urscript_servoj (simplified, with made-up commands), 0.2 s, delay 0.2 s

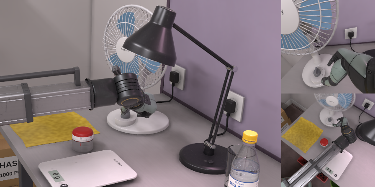R joints -34 94 126 130 47 -64 -2, 562 554 83, -51 50 -70, 73 68 -4, 28, tips 15 17 124, 15 76 125, 6 44 74, -10 40 66. Torso joints 411. Camera 909 -754 625, -23 91 -34, 96 26 6
servoj([-0.5962, 1.6438, 0.126, 0.130, 0.8189, -1.1135, -0.0356])
rq_move(181)
set_thumb([0.015, 0.017, 0.124])
set_index([0.015, 0.076, 0.125])
set_middle([0.006, 0.044, 0.074])
set_ring([-0.010, 0.040, 0.066])
set_torso([0.411])

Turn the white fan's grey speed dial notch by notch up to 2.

servoj([-0.5629, 1.5698, 0.143, 0.148, 1.0760, -1.1880, -0.2340])
set_index([0.014, 0.077, 0.125])
set_middle([0.006, 0.044, 0.075])
set_ring([-0.010, 0.040, 0.067])
